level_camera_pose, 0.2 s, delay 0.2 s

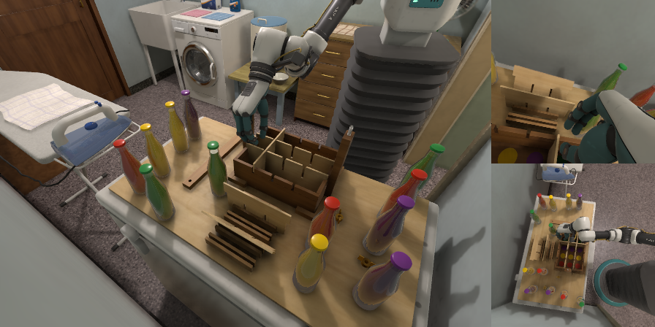R 21 387 494, 18 96 -20, -75 0 -67, 17, tips 15 31 125, 24 63 125, 7 63 125, -10 40 66, -21 39 59. Base. Camera 1425, -2 70 71, 100 3 0
R505597374518596480425500433017t500500500i500500500m500500500r500500500l500500500 B500500500

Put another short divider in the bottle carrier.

R502596372523596481436500423018i501500500m500500499r500500499
